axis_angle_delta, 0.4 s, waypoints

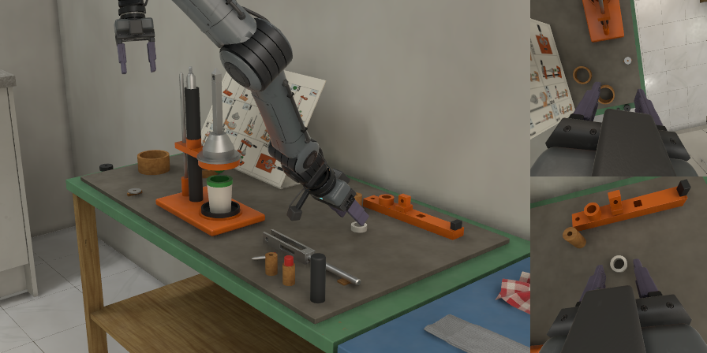R 569 -272 827, 70 1 -72, 1 -100 0, 52. L 378 325 1087, -11 -32 -94, -94 34 0, 63. Base. Camera -523 -1416 1467, 56 76 -33, 80 -60 -1

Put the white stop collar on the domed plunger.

right position: 2.6 0.2 -2.6; rotation: 0.21 -0.15 -0.97 0.3
left position: 0.0 0.1 0.0
base: 0.0 0.0 0.0
